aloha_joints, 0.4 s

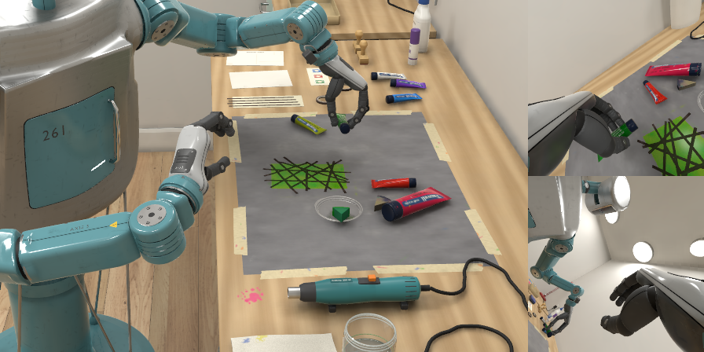R joints 71 24 -56 81 -21 62 80, 495 40 258, -14 93 -34, -31 29 91, 30, tips 15 24 124, 21 69 125, 4 69 125. L joints -19 55 47 126 50 -89 56, 386 516 91, 3 -20 -98, -67 -74 13, 19, tips 16 -29 124, 23 -62 125, 6 -63 125. Torso joints 187. Camera 1339 -826 904, -57 65 -50, 75 66 0
[-0.339, 0.966, 0.827, 2.195, 0.876, -1.556, 0.981, 0.19, 0.016, -0.029, 0.124, 0.023, -0.062, 0.125, 0.006, -0.063, 0.125, 1.248, 0.421, -0.986, 1.405, -0.364, 1.086, 1.396, 0.32, 0.015, 0.024, 0.124, 0.021, 0.069, 0.125, 0.004, 0.069, 0.125, 0.187]

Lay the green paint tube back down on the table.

[-0.400, 0.841, 0.840, 2.054, 0.664, -1.370, 0.895, 0.04, 0.016, -0.042, 0.121, 0.023, -0.056, 0.124, 0.006, -0.056, 0.123, 1.249, 0.423, -0.987, 1.407, -0.365, 1.084, 1.398, 0.32, 0.015, 0.024, 0.124, 0.021, 0.069, 0.125, 0.004, 0.069, 0.125, 0.187]
